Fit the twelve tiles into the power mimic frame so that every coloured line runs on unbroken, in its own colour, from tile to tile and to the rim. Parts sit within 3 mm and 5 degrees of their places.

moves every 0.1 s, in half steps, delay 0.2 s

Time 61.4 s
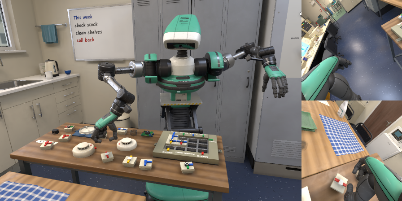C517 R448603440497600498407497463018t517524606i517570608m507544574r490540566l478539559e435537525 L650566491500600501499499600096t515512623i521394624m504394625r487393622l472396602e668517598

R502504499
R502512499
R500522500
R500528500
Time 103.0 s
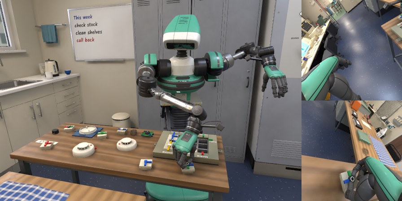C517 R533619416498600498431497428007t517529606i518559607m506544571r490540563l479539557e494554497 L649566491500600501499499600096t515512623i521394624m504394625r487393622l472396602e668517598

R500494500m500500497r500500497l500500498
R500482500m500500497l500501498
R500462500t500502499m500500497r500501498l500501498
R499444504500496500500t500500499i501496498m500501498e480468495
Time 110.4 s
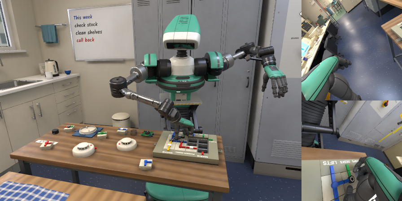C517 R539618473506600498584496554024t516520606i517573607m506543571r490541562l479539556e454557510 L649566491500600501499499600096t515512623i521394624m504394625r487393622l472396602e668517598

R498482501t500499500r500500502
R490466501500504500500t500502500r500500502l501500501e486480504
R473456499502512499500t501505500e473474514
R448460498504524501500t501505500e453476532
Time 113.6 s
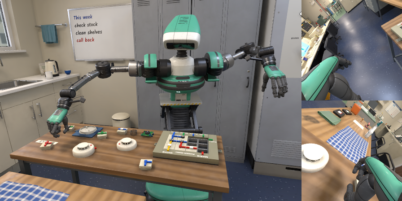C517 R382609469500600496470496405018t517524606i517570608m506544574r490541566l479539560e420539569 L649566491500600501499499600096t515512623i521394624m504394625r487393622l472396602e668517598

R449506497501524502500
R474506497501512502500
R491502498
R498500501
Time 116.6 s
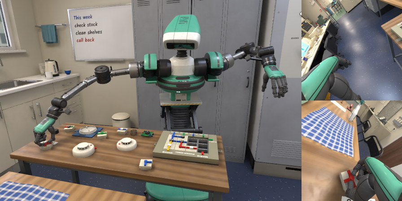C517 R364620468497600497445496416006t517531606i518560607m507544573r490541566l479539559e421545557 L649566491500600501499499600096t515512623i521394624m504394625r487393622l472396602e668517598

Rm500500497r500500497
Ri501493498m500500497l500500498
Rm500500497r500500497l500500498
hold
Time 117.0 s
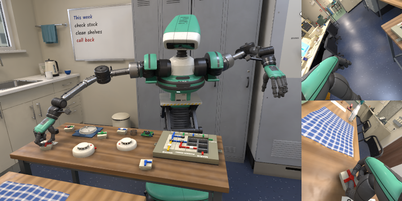C517 R364620468497600497445496416005t518533606i518560608m507544569r490541562l479540556e421545557 L649566491500600501499499600096t515512623i521394624m504394625r487393622l472396602e668517598

R500494500t500504498m500500497r500501497l500501498
R500480500
R504460499500498500500t500503498i501495497m500500497r500501498l500501498
R510440499499496498500t500501498i501497498m500501498
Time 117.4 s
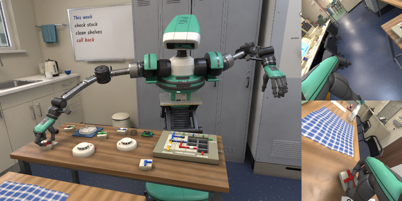C517 R364620468497600497445496416004t518532606i518559608m507544566r490541559l479540553e421545557 L649566491500600501499499600096t515512623i521394624m504394625r487393622l472396602e668517598

R529438498500488500500m500501500r499501500
R558454492500478500500m500500502l500500501
R584476488500468500500i500497499r500500501
R602492485500462500500t499502499r500500501
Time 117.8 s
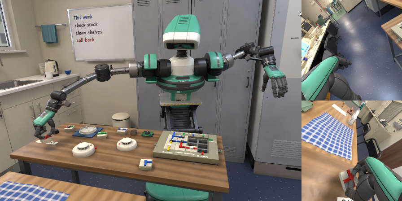C517 R367609467498600497449496414005t518532606i519559607m507545563r490542557l478541552e420542562 L649566491500600501499499600096t515512623i521394624m504394625r487393622l472396602e668517598

R610500485501458498500t499503498i500496498
R614500484501456498500i501495498m500500499r500501499l501500499
R614500484499456498500t500504498m500500498r500501498
R614500484499458498500t500504497i501494497m500501498l500500499
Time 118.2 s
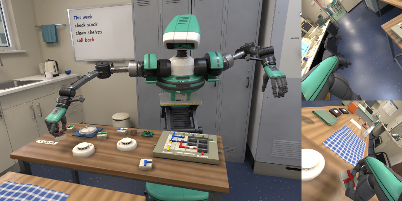C517 R387606464498600497473496404005t518532607i518559608m507544565r490542558l478541553e420539568 L649566491500600501499499600096t515512623i521394624m504394625r487393622l472396602e668517598

R612500486499458498500
R612500486500456500500
R612500484500456500500l500501499
R613500482501458498500t500503498i501495498r500501499
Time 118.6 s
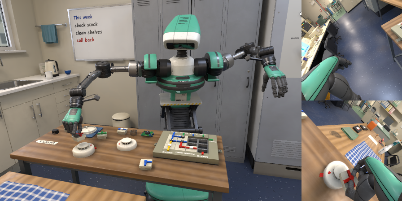C517 R412606461500600496505496400005t518532607i518559608m507545563r490543557l478541552e420539568 L649566491500600501499499600096t515512623i521394624m504394625r487393622l472396602e668517598

R612500484501458498500m500500499
R612500484500456500500t500502498i501496498
R612500484499456498500i501497499m500499501r500499501l501499501
R612500484499458498500t500501498m500499502r500499502l501499502e507514448
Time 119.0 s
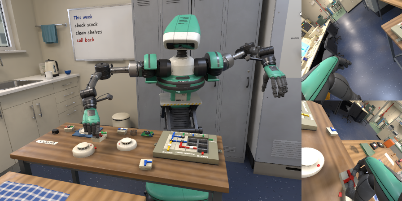C517 R436606458501600497537497407005t518532607i518559608m507545563r490543556l478542551e420541563 L649566491500600501499499600096t515512623i521394624m504394625r487393622l472396602e668517598

R612500484500458500500m500499503l501499502e511508443
R611496482500458500500r500499502
R612500484500458500500
R612500484499458498500t500501499m500500501l500499501
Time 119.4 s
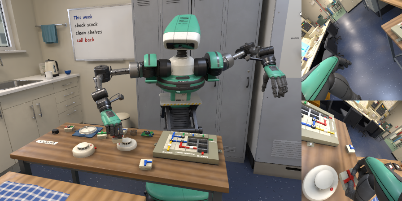C517 R460606454502600497564496424005t518532606i519559608m507544564r490542558l478541552e422544553 L649566491500600501499499600096t515512623i521394624m504394625r487393622l472396602e668517598

R612498484499458498500
R610498485499458498500i500498499m500500501
R612500484500458500500e545512423
R612500484500458500500e553508421
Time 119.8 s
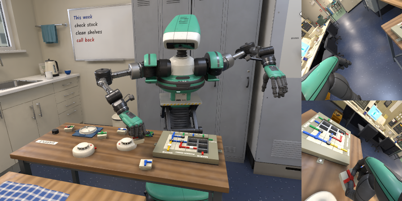C517 R485606451503600498585496448005t518532606i519559608m507544566r490541559l478540553e427548538 L649566491500600501499499600096t515512623i521394624m504394625r487393622l472396602e668517598

R612498484500458500500t500502498i500497498
R612498484499458498500t500503498i500496498m500500499r500501499l500501499
R612498484499458498500t500504498m500501498r500501498
R612500484500458500500i501495498m500500497l500501498
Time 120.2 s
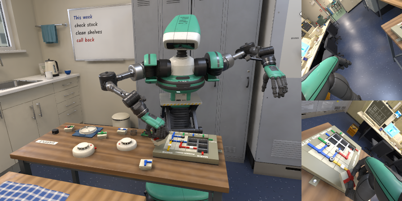C517 R509606447503600499597497477005t518532606i518559607m507544567r490541559l478540553e439550521 L649566491500600501499499600096t515512623i521394624m504394625r487393622l472396602e668517598

R612500484498458501500t500505497i501494498m500501498r499501498e602504435
R612498484498458499500m500500498e614500440
R605500484498460499500e621500450
R594508487500466500500m500500499e623502464
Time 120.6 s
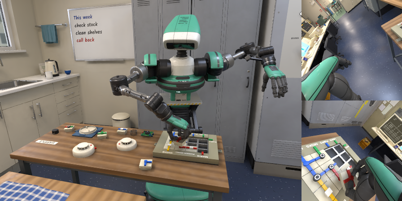C517 R533606444504600500600496509005t518532607i518559608m507545564r490543557l478541552e459553506 L649566491500600501499499600096t515512623i521394624m504394625r487393622l472396602e668517598

R570514489500474500500e600502479
R540516495500486500500e560504492
R514514498498494501500e526504497
R502504499t500502498i501496498
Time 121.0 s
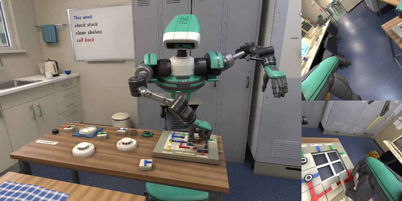C517 R553608441504600502594496534005t518532607i518559608m507545563r489543556l478541551e484553498 L649566491500600501499499600096t515512623i521394624m504394625r487393622l472396602e668517598

Rt500501498i500498499m500500501
Rm500500502r500499501l501500501
Rm500499503r500499502l501499502
R502502501498500501500m500499503
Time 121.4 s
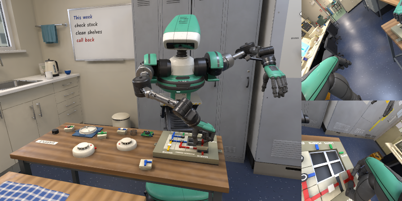C517 R555609441503600501593496537005t518532607i518559608m507545563r489543556l478541551e487554498 L649566491500600501499499600096t515512623i521394624m504394625r487393622l472396602e668517598

R505506503494496502500
R505512505491496505500
R505516505493496504500
R503518503496498501500
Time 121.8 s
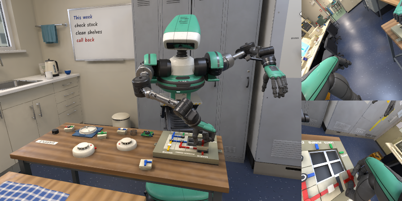C517 R556610441503600499592498538005t518532606i518559608m507544566r490542558l478540553e487554498 L649566491500600501499499600096t515512623i521394624m504394625r487393622l472396602e668517598

R500516500498500501500
R498512499
R498506499
R498504499
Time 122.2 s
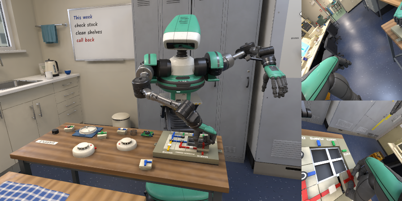C517 R556614442501600495592501540005t518532606i518559608m507544566r490542558l478540553e487555498 L649566491500600501499499600096t515512623i521394624m504394625r487393622l472396602e668517598

R496502499
R498502501
R503500503
R504500501
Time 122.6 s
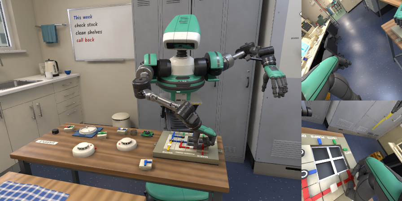C517 R556615441501600495592501539005t518532606i518559608m507544566r490542558l478540553e487556498 L649566491500600501499499600096t515512623i521394624m504394625r487393622l472396602e668517598

R499500496
hold
R502500499
R502502501r500500501
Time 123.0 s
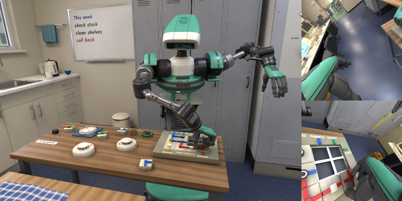C517 R556615441501600495592501539005t518532606i518559608m507544566r490542558l478540553e487556498 L649566491500600501499499600096t515512623i521394624m504394625r487393622l472396602e668517598

R497502503
hold
R501500504
R504502501
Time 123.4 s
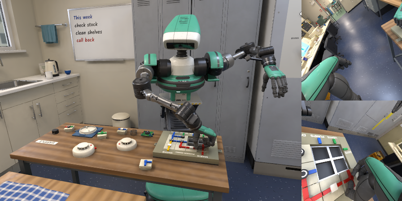C517 R556616441501600495592501539005t518532606i518559608m507544566r490542559l478540553e487556498 L649566491500600501499499600096t515512623i521394624m504394625r487393622l472396602e668517598

R502506499
R499510498
R499512498
R500508500
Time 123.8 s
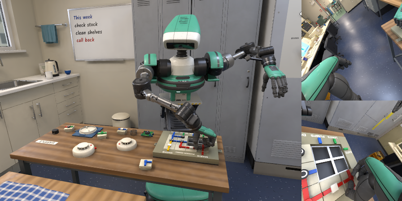C517 R556617442501600495592501539005t518532606i518559608m507544566r490542559l478540553e487557498 L649566491500600501499499600096t515512623i521394624m504394625r487393622l472396602e668517598

R500504500
Ri501497498
Rt500502499i501496498m500500499r500500499
Rt500503499m500501498r500500498l500501499
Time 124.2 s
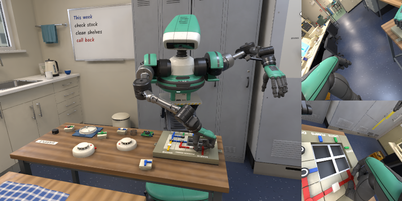C517 R556618441501600495592501539005t518532606i518559607m507544566r490542559l478540553e488558498 L649566491500600501499499600096t515512623i521394624m504394625r487393622l472396602e668517598

Rt500501499i500498499m500500499r500500499l500500499
Rt500499500i499500500m500500501r500500501l500500501
Ri500501500l500499501
Rt500498500i500502500
Rt500497500i500503500
Rt499496500i499504501
Rt499493502i498511501m500499503r500500502l501500502
Rt499495500i498512501m500499505r500500503l501499503
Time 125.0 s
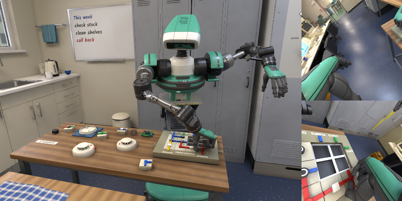C517 R556618441501600495592501539007t518531606i518560607m507544566r490542559l478540554e488558498 L649566491500600501499499600096t515512623i521394624m504394625r487393622l472396602e668517598

Rt500497501i499511501m500500506
Rt500499500i499507501r500500502l501499503
Ri499504501m500500503r500500502
Rt500502499i500499500r500498503l500500502
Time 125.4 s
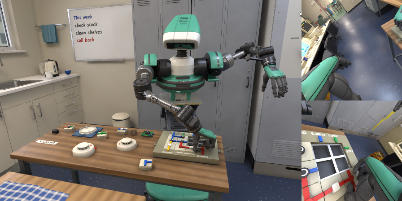C517 R556618441501600495592501539018t517524606i517571607m507543571r490542562l479539556e488558498 L649566491500600501499499600096t515512623i521394624m504394625r487393622l472396602e668517598

R500494500t500504499i500495500m500500499r500499501l500501500
R500482500t500507498i501493499m500500497r500500497l501501498
R496466499500504500500r500500497
R487456497500514500500t500496501i500501501m500500502r500500502l500500502
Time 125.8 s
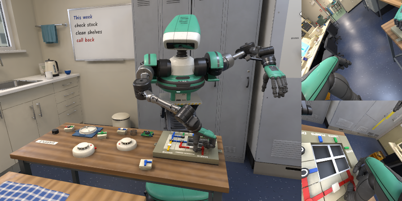C517 R556618441501600495592501540017t517526606i517572607m507543573r490540565l479539558e488558498 L649566491500600501499499600096t515512623i521394624m504394625r487393622l472396602e668517598

R476462494501530498500r500499503l500500502e441480506
R462476490503548497500r500500502
R451490488505560496500r500500501l500500501
R449496487503564497500r500500501
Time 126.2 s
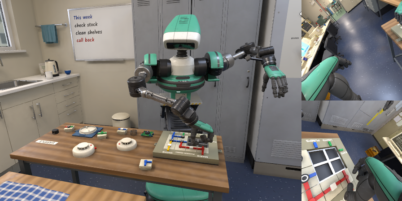C517 R552610440501600495597500524016t517525606i517569608m507543574r490540565l479539559e480554499 L649566491500600501499499600096t515512623i521394624m504394625r487393622l472396602e668517598

R447500488503566497500
R447500488503566495500e429484530
R449500487503566495500e439474527
R449498487503568497500
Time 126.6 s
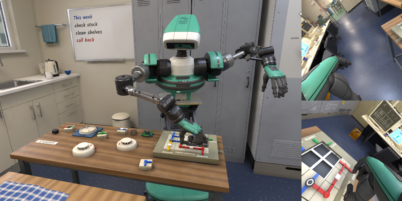C517 R543609438501600497598498483018t517524606i517570608m507543574r490540566l478539559e463553504 L649566491500600501499499600096t515512623i521394624m504394625r487393622l472396602e668517598

R449498487504568499500
R449498487502568499500
R449500487500568500500
R449500487500568500500
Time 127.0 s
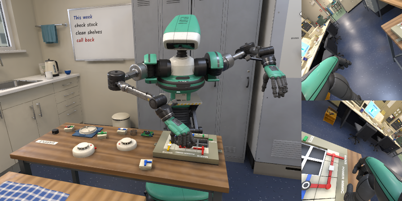C517 R530609434503600498574497433018t517524606i517570608m507543574r490540566l478539560e452547509 L649566491500600501499499600096t515512623i521394624m504394625r487393622l472396602e668517598

R448500485500568500500
R446502486500568500500
R448500485501568502500
R449500487501568502500e509496494
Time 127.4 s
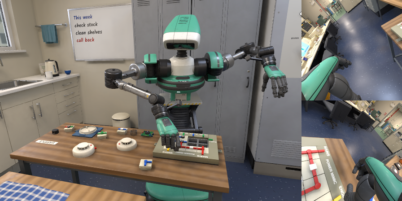C517 R519609431502600496532496405018t517524606i517570608m507543574r490540566l478539560e447545512 L649566491500600501499499600096t515512623i521394624m504394625r487393622l472396602e668517598

R449500487500568500500
R448498485500568500500
R449502487502568501500
R448500485502568501500
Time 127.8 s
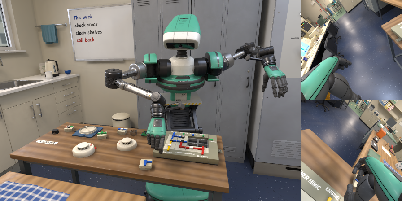C517 R507609428500600496483496402018t517524606i517570608m507543574r490540566l478539560e448545512 L649566491500600501499499600096t515512623i521394624m504394625r487393622l472396602e668517598

R451502486502566501500e530500479
R455502487501562502500e532498479
R464502491501550502500
R476504494500532500500
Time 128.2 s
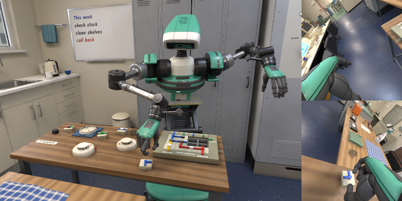C517 R496609425498600497438496421018t517524606i517570608m507543574r490540566l478539560e453546509 L649566491500600501499499600096t515512623i521394624m504394625r487393622l472396602e668517598

R487504497500518500500
hold
hold
R500500500
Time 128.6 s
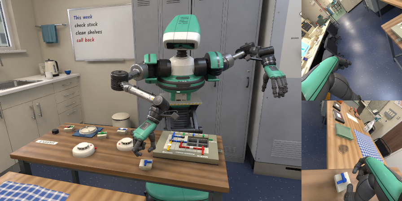C517 R491610424497600497422496437018t517524606i517570608m507543574r490540566l478539560e457547506 L649566491500600501499499600096t515512623i521394624m504394625r487393622l472396602e668517598

hold
R500504500
R501510498502500499500
R500520494
R500530492
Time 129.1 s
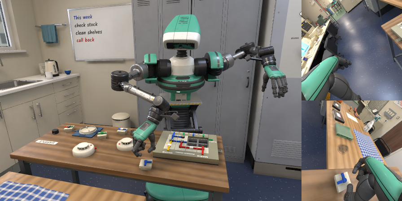C517 R491611424497600497423496437018t517524606i517570608m507543574r490540566l478539560e457547506 L649566491500600501499499600096t515512623i521394624m504394625r487393622l472396602e668517598

R500534494
R499530496
R499522498
R500516500
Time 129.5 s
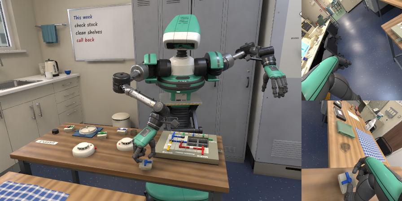C517 R492617423497600498423497437018t517524606i517570608m507543574r490540566l478539560e459550505 L649566491500600501499499600096t515512623i521394624m504394625r487393622l472396602e668517598

R500508500
hold
hold
hold
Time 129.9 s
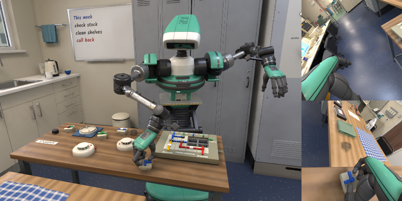C517 R492619422497600498423497437018t517524606i517570608m507543574r490540566l478539560e460551505 L649566491500600501499499600096t515512623i521394624m504394625r487393622l472396602e668517598

Rt501505500i501495500
hold
Ri500495500
Rt500497500i500495500
Ri500495500
Ri501495500
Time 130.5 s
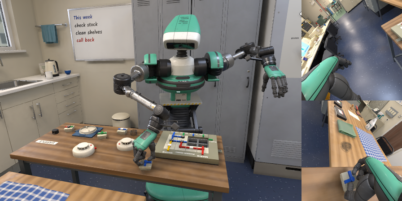C517 R492619422498600498423497437012t517528606i518565607m507543574r490540566l478539560e460551505 L649566491500600501499499600096t515512623i521394624m504394625r487393622l472396602e668517598

Ri501496501
R501502502i501496501
Rt500501501i499500500
Rt500503500i500499499m500500498r500500499l500500499
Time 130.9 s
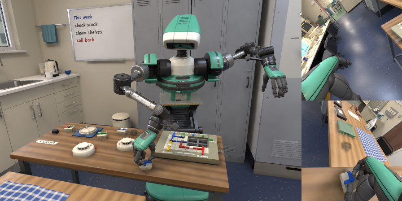C517 R492620422498600498423497437012t517525606i519559607m507543574r490540566l478539560e460551505 L649566491500600501499499600096t515512623i521394624m504394625r487393622l472396602e668517598

Rt500506499i500497498m500500497r500500497l501500497
Rt500506498i501495497m500500497
Rt501505499i501494498m500500497r500500497l501501497
Rt501504499m500500497r500500497l501500498
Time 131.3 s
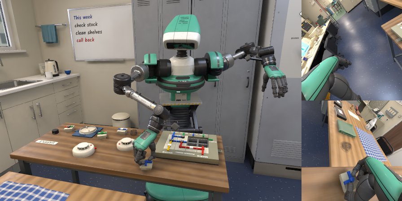C517 R492620422498600498423497437008t517527606i519558607m507544572r490540565l478539558e460551505 L649566491500600501499499600096t515512623i521394624m504394625r487393622l472396602e668517598

Rm500500497l500500498
Ri501495498m500500497r500500497l500500498
Rm500500497l500500498
R500494500m500500497r500501497l500501498
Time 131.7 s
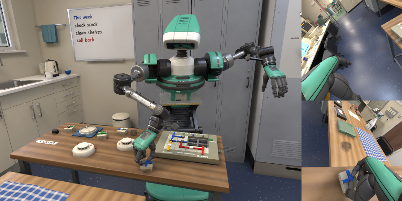C517 R492620422498600498423497437003t517532605i519556607m507544569r490540561l479540555e460551505 L649566491500600501499499600096t515512623i521394624m504394625r487393622l472396602e668517598

R500482500m500500497l500501498
R500462500500498500500t500503499i501494498r500501498l500501498e492478500
R503442503500494500500t500501500i500496499m500501498r500501499l500501499e488468501
R512440507500482500500m500501500
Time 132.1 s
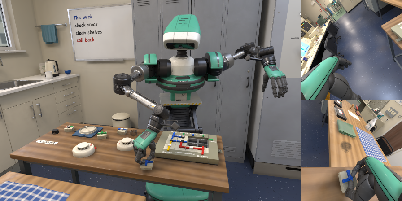C517 R492618422497600498423497437003t518532606i519555607m507544565r490541558l479540553e460551505 L649566491500600501499499600096t515512623i521394624m504394625r487393622l472396602e668517598

R523454515500466500500t500500499m500500502r499501501l500500501
R531476521500452500500l501499502
R540488524500440500500m500500502r500500502
R545496527500434500500
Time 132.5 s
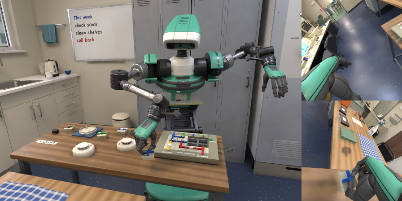C517 R493608423498600498429497430003t518532606i519555608m507545564r490542557l478541552e455545507 L649566491500600501499499600096t515512623i521394624m504394625r487393622l472396602e668517598

R545500527499432498500t500502499e466492526
R543500528499432498500i501496498r500500499
R543498528500432500500t500503498m500500499r500501498l500501499
R545500527502432499500t500503498i501495497m500500498l500501498
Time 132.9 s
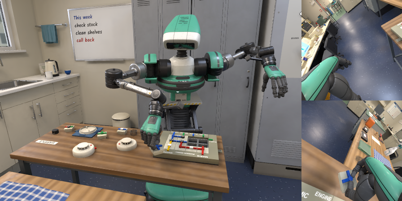C517 R503606429498600497473496404003t518531606i519555608m507544566r490542559l479540554e447544512 L649566491500600501499499600096t515512623i521394624m504394625r487393622l472396602e668517598

R545500527501432498500t500504498i501494497r499501498
R545500527499432498500m500501498e490494509
R545500527499432498500i501493496e493492506
R544498525499432498500e500496500
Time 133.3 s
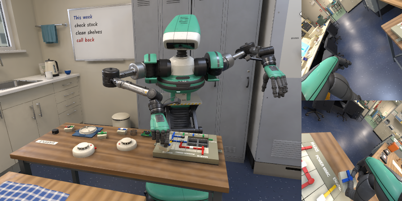C517 R513606436500600497524497403003t518532606i519555608m507544564r490543557l478541552e443544516 L649566491500600501499499600096t515512623i521394624m504394625r487393622l472396602e668517598

R544498525501434498500
R545500527501432498500
R545500527500432500500
R544498525500432500500
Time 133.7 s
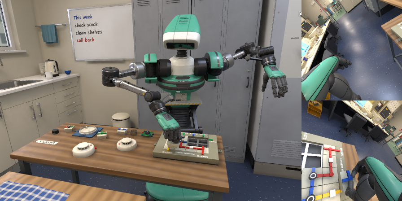C517 R523606441502600497567497426003t518533607i519555608m507545563r490543557l478541552e443543516 L649566491500600501499499600096t515512623i521394624m504394625r487393622l472396602e668517598

R544498525500430500500
R545500527499430498500
R545500527499432498500e545516469
R545500527500432500500e553512467
